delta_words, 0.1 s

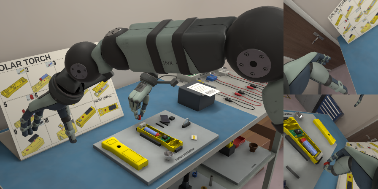R 9 543 983, 0 100 0, -70 0 -71, 0, tips 13 31 104, 13 51 105, 5 37 54, -8 34 49. L -176 360 563, 0 100 0, 93 0 -38, 81, tips 13 10 103, 18 -89 104, 3 -89 105, -11 -90 102. Base. Camera 602, 1 43 90, 100 -3 0

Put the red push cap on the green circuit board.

R right 3 up 4 near 4 cw 1 close 1t501509497i502491497m500500499r500501499 L right 0 B500500500
